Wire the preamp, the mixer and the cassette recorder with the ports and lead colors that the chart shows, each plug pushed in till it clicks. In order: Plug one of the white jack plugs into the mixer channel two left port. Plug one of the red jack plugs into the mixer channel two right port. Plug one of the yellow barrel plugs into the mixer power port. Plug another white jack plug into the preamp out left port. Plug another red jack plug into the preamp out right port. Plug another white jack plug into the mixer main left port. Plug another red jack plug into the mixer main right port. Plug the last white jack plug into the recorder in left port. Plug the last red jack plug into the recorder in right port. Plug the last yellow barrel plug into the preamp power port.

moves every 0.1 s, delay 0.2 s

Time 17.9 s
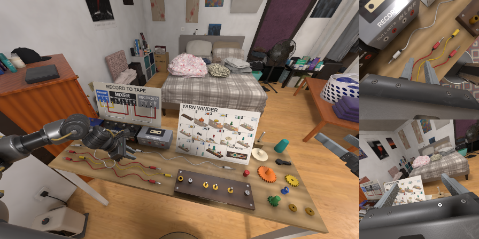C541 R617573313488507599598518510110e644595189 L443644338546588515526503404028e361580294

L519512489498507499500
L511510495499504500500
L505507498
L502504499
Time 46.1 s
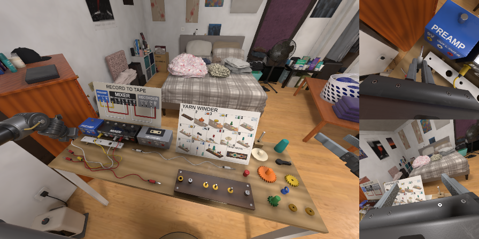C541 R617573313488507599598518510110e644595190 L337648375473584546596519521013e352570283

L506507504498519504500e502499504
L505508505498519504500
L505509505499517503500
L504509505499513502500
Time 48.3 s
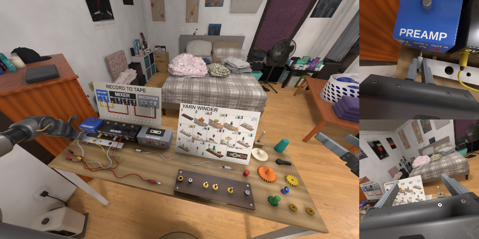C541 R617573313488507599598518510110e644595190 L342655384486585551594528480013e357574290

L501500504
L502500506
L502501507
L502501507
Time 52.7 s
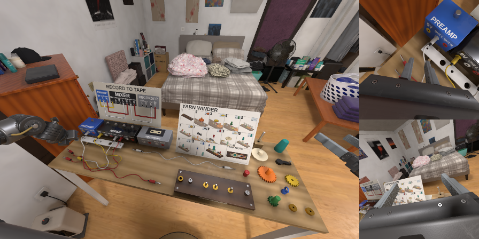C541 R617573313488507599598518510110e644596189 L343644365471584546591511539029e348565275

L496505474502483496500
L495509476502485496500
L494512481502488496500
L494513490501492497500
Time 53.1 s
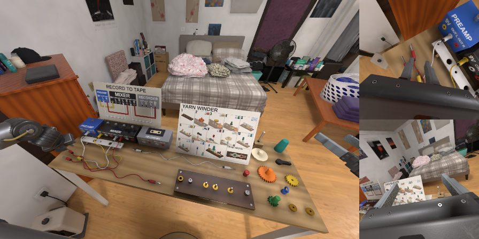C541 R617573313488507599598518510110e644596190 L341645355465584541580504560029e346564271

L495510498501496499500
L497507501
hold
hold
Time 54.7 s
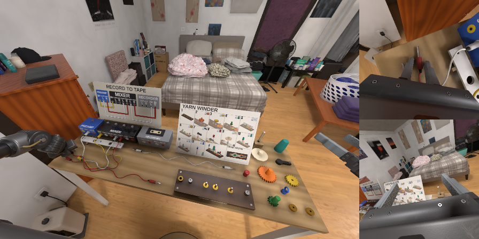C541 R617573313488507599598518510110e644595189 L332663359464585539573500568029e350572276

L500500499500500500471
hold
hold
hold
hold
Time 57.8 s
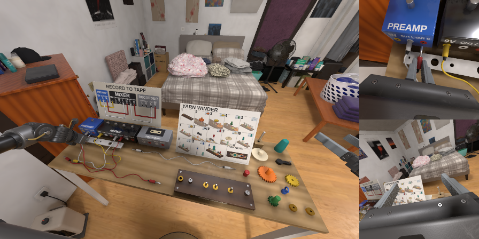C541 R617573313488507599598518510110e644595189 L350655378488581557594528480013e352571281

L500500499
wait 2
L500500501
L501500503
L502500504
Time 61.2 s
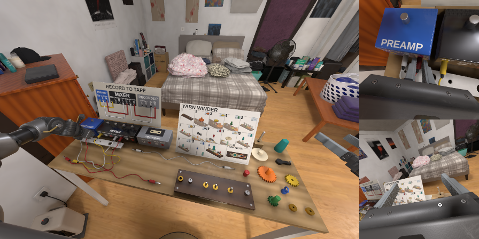C541 R617573313488507599598518510110e644595190 L352655388488582556594528480022e357574290

R499500499 L498500498500499500500
L499500498
hold
hold
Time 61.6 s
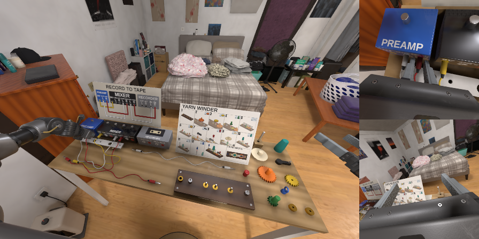C541 R617573313488507599598518510110e645594189 L352655388488582556594528481023e357574290

R501500498e500505505 L501500500
hold
R500500498
hold
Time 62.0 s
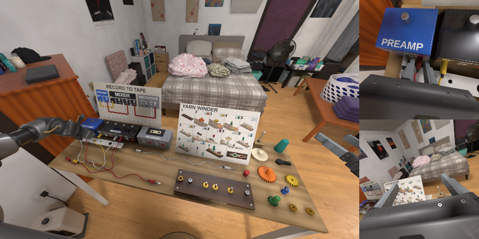C541 R617573313488507599598518510110e644595189 L352655388487582556594528481023e357574290

L500497497
L501491494
L506482488500499499500
L515475482501495498500
L526475479501490498506
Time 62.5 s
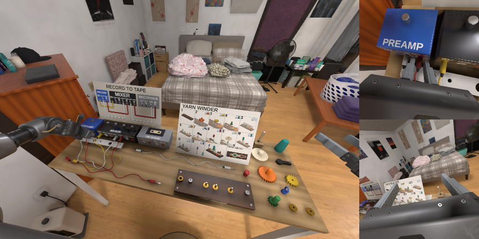C541 R617573313488507599598518510110e644595189 L353654387487582556594528481023e356573289

L540482479501486497500
L548490481501484496500
L551497484501482496500
L549501485501481496500
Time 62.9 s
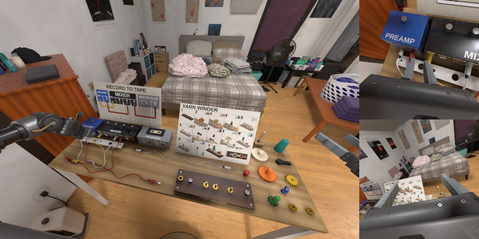C541 R617573313488507599598518510110e644595190 L363644380483581556597525493023e353569284

L547502486501480495500
L545501486501480495500e530511538
L545500487501480495500e536502544
L542501488501482496500e538488546
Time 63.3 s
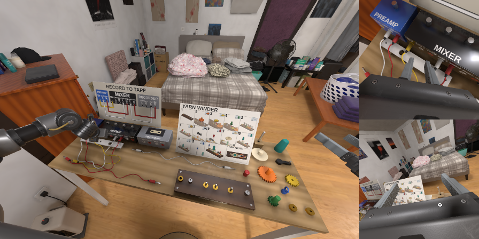C541 R617573313488507599598518510110e644595189 L383644373474582551596518520029e359573293

L536501490500484497500e538473545
L531500490500486497500e540464541
L533500489500485497500e546462541
L538500487500482497500e557467541
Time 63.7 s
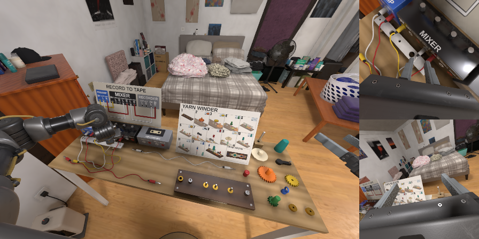C541 R617573313488507599598518510110e644595189 L400644368467583545589512544029e372569310

L543500485500480496500e564471538
L547500484501480496500e568476532
L550500484501481496500e568481525
L554500483501481496500e572482520
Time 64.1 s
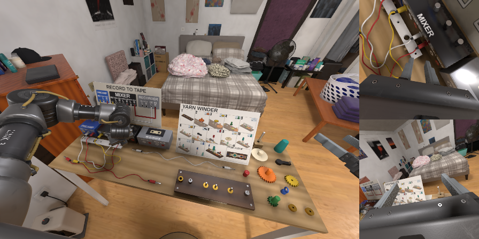C541 R617573313488507599598518510110e644596189 L418644363461584536574506567029e400552328

L550504484500484497500e569485514
L544509487500487497500e560492508
L528513492500492498500e540499503
L510514498500496499500
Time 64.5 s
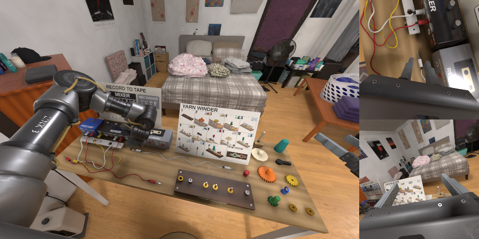C541 R617573313488507599598518510110e644596189 L439646357457586528555501583029e427546335

L499510501500498499500
L497506500
hold
hold
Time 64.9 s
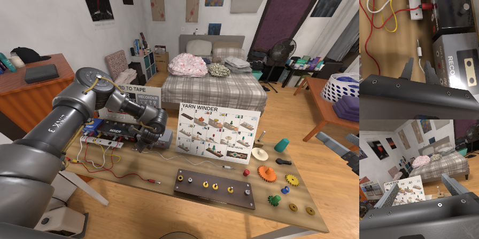C541 R617572313488507599598518510110e645594189 L444649356457587525550500587029e432547335

hold
hold
L496505501
L492511503
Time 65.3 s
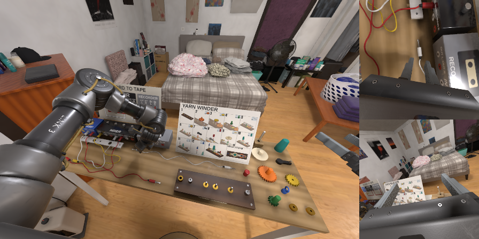C541 R617572313488507599598518510110e644594190 L444649356457587525550500587029e431547335

L488518506
L485522508
L486522507
L489519505
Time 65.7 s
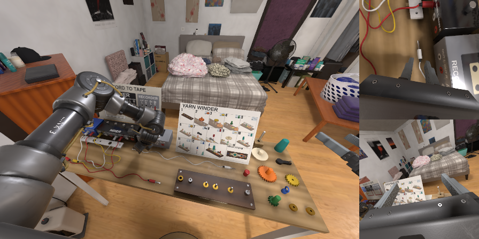C541 R617572313488507599598518510110e644594190 L441653358457587525550500587029e430550335

L493514503
L496509501
L498504500
hold
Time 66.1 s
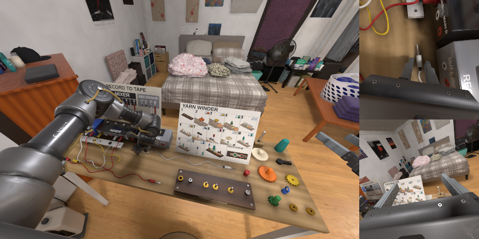C541 R617572313488507599598518510110e645594190 L436661361457587525550500587029e427556335

hold
L500500499500500500471
hold
hold
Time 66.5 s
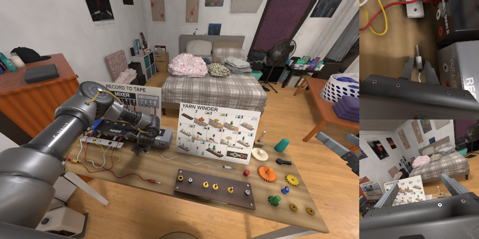C541 R617572313488507599598518510110e645594190 L436662361457587525550500587029e427557335

hold
hold
hold
L499495497
L498489495
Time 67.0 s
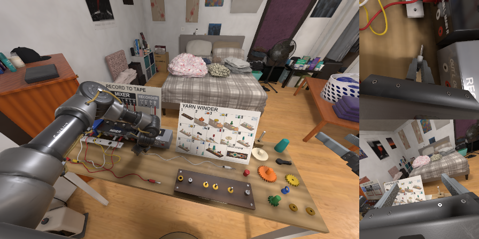C541 R617572313488507599598518510110e645594190 L436662361457587525550500587012e427557335

L496484493500505501500
L494481493500510501500e493480499
L492481493499514502500e489480498
L491482495499517502500e485482497
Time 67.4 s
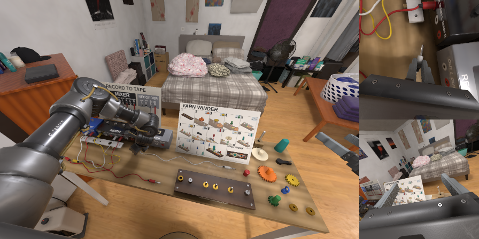C541 R617572313488507599598518510110e644595190 L435657359457586527554501584013e425553335

L490487496499518502500e481488496
L489488497499518502500e473492494
L487490499499518502500e469499493
L486493499499518502500e466499491
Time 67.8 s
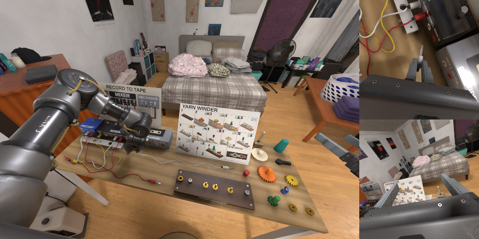C541 R617573313488507599598518510110e644595189 L431651358463586536573503568013e419546334

L486495500499519502500e466502490
L487497500499519502500e461508487
L487498501500518502500e458512484
L486499501500518502500e456515481
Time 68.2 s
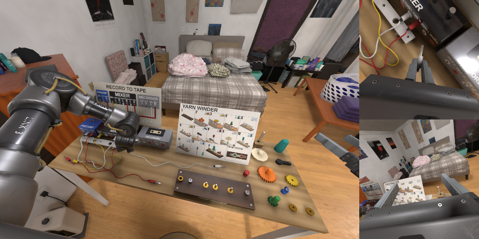C541 R617573313488507599598518510110e644595189 L426648358471585543588507546013e405545330

L485500502500518502500e455514476
L485501502499519502500e455514474
L486501502499519502500e458512473
L486502503499518502500
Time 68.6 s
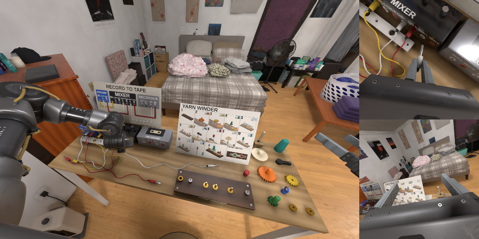C541 R617573313488507599598518510110e644595189 L420648359480585549597511522013e387550322

L486505504499518501500
L485508506499518501500e468514471
L488511508500516501500e476516477
L492513509500513501500
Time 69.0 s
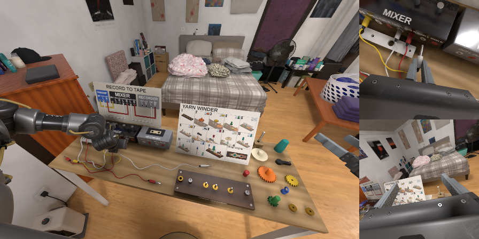C541 R617573313488507599598518510110e644595189 L413650361492586551599514492013e368556307

L497512508500508501500
L500511505
L502507502
L501503501
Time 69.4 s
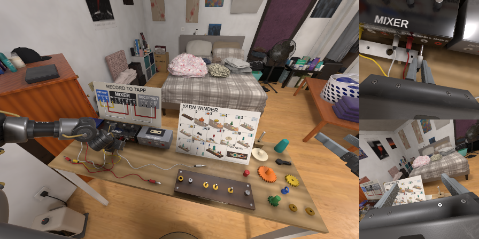C541 R617573313488507599598518510110e644595189 L411654364497586551597515480013e365559303

hold
hold
hold
hold
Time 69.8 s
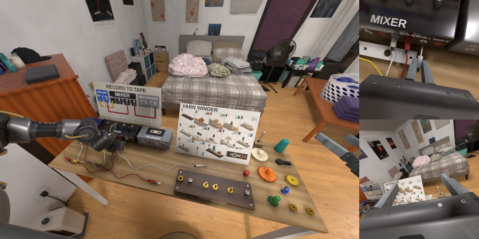C541 R617573313488507599598518510110e644595189 L411656365497586551597515480013e366560304

L500500501
L500500503
L501501505
L501501505
L502500505
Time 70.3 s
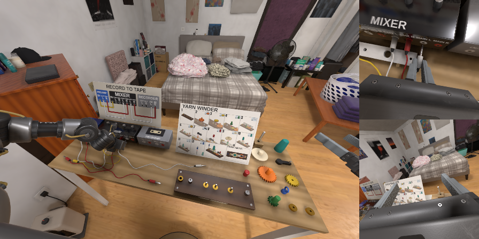C541 R617573313488507599598518510110e644595189 L411656366497586551597515480013e366560305

L501500504
L501500504
L501500505
L501500505
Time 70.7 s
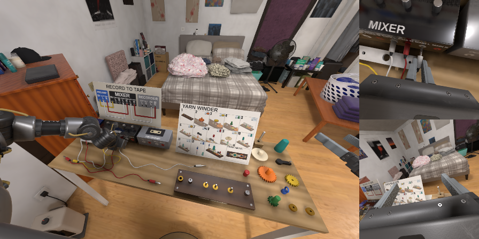C541 R617573313488507599598518510110e644595189 L412656369497586551597515480013e367560306

L501500505
L501500505
L501500506
L501500507
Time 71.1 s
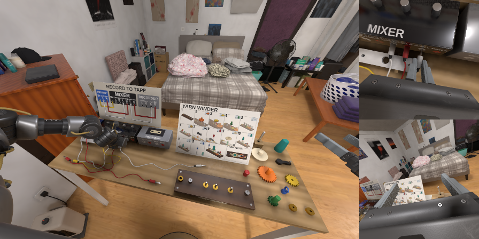C541 R617573313488507599598518510110e644595190 L412656371497586551597515480013e368560307

L501500507
L501500507
L502500509
L502500510
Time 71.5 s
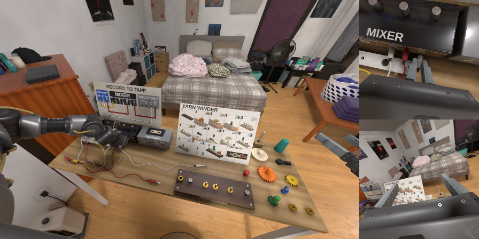C541 R617573313488507599598518510110e644595190 L413656373497586551597515479013e370560309

L502501511
L502500510
L501500509
L501500508
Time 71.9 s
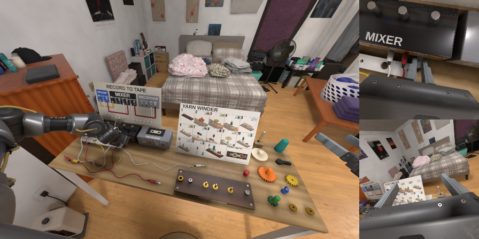C541 R617573313488507599598518510110e644595190 L413656375497586551597515480013e371560310

hold
hold
L500500503
L500500499502500499514
L500500499502500500511
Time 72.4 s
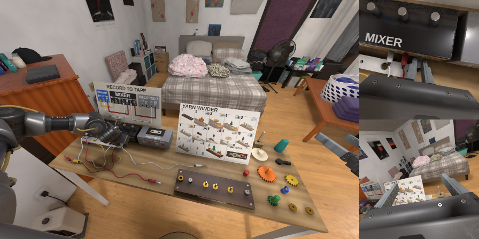C541 R617573313488507599598518510110e644595190 L413656375497586550597515479013e371560311

L500500499501500500500
hold
hold
R499500499e503494501
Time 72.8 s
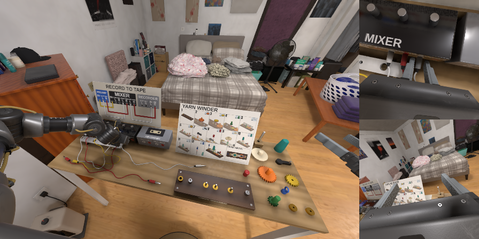C541 R617573313488507599598518510110e644595189 L413656375497586551597515480024e370561309

L499500499
Re500503504 L500500499
R501500498
hold
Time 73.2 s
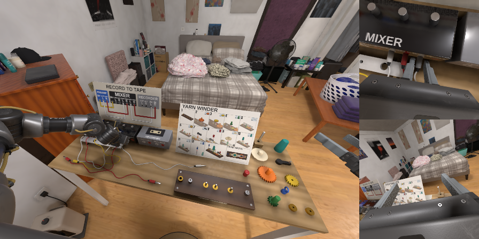C541 R617573313488507599598518510110e645594189 L413656375497586552597515480024e370561309

hold
L500495497
L501488493500501500500
L504479485500505500500
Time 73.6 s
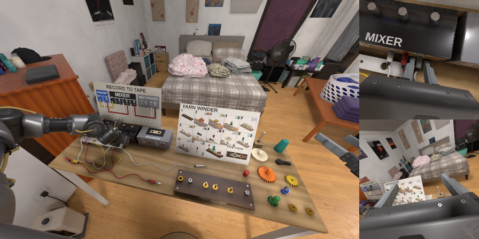C541 R617573313488507599598518510110e644596189 L413656374497586552597515480024e370560309

L508475476499509499505
L514478470498514499500e487488486
L518485468498517499500e489490488
L520493469498519499500
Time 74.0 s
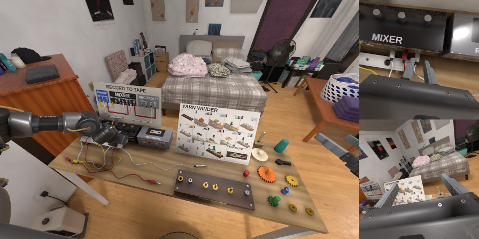C541 R617573313488507599598518510110e644596189 L415648369501586551595515473024e366557305

L521497470498519498500
L521499471498519498500
L520500471498519499500
L519500473498519499500
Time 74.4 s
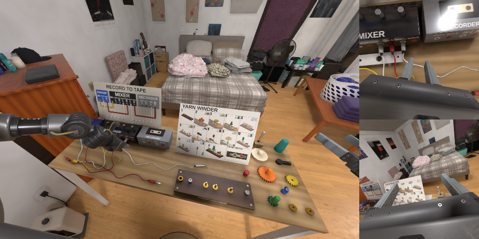C541 R617573313488507599598518510110e644595189 L424644355517587546584512446029e360555298

L519500474497519498500
L518501473497519498500
L518501473498519498500
L518501473498519498500
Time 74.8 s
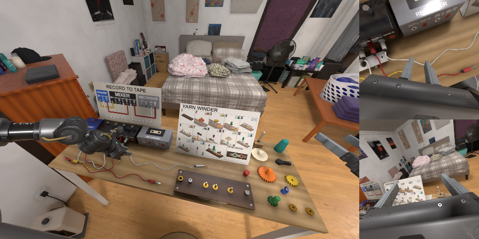C541 R617573313488507599598518510110e644595189 L432644345529588538568509427029e359555296

L519500472498518499500
L519500471498518499500e506498507
L519501470498519498500
L521501469498519498500
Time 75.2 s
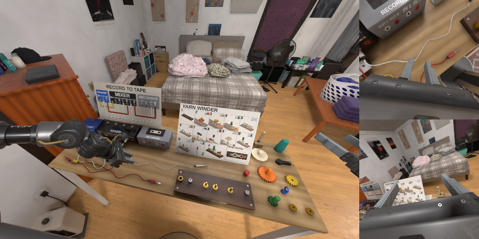C541 R617573313488507599598518510110e644595189 L441644332540588524543505410029e359556297

L522503468497518499500
L523508470498516499500
L522512475498513499500
L516513484499509499500
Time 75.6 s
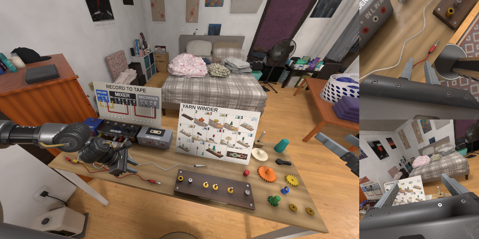C541 R617573313488507599598518510110e644595190 L450644320546588510518501402029e363557301

L510511493
L504507498500501500500
hold
L500501500
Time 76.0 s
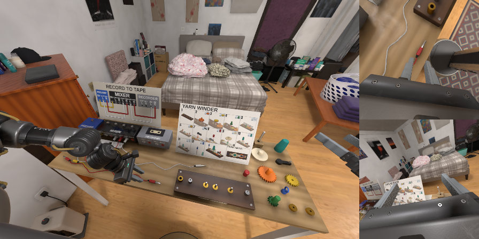C541 R617573313488507599598518510110e644595189 L455649314548588504507500400029e366560305

hold
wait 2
L503505499
L508511500
L513518501e516512514
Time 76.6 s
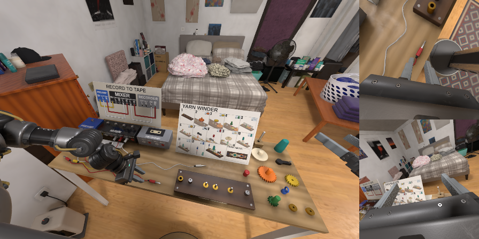C541 R617573313488507599598518510110e644595189 L456650314548588503507500400029e367561306

L517523501e519514517
L515523501e518516514
L511519500e513515509
L507513499e509510506
